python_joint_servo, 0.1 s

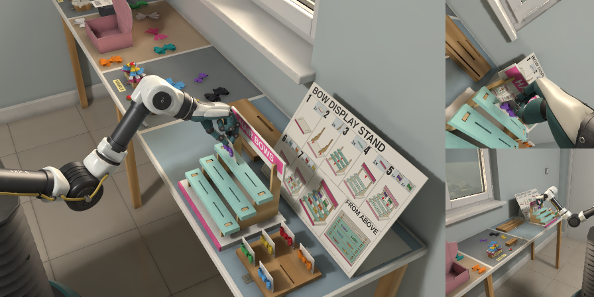R joints 57 -4 89 -25 -83 -7, 682 -285 949, 23 -38 -90, 96 -8 28, 0, tips 15 40 124, 23 53 126, 6 53 125, -10 43 56, -22 42 51. Torso joints 207. Base. Camera 111 -1070 1735, 44 62 -64, 82 -58 0
arm.servo_j([0.994, -0.070, 1.557, -0.438, -1.442, -0.126])
arm.gripper.move(0.000)
arm.move_thumb(0.015, 0.040, 0.124)
arm.move_index(0.023, 0.053, 0.126)
arm.move_middle(0.006, 0.053, 0.125)
arm.move_ring(-0.010, 0.043, 0.056)
arm.move_little(-0.022, 0.042, 0.051)
torso.move(0.207)
base.move(0.000, 0.000, 0.000)

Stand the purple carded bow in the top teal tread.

arm.servo_j([0.995, -0.064, 1.540, -0.427, -1.424, -0.124])
arm.move_thumb(0.016, 0.050, 0.120)
arm.move_index(0.022, 0.048, 0.124)
arm.move_middle(0.005, 0.047, 0.122)
arm.move_little(-0.021, 0.042, 0.051)
